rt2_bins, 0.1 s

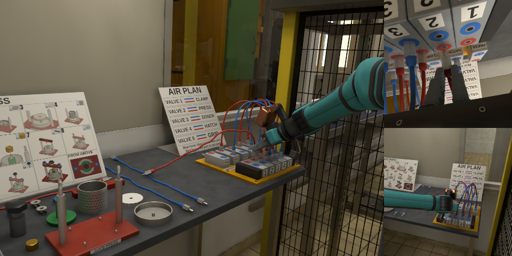R 558 -455 93, 79 -10 -60, 13 99 -1, 11. Base. Camera 70 540 402, 60 -76 -22, -78 -63 4

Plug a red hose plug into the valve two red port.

0 128 128 125 128 128 128 255 128 128 128
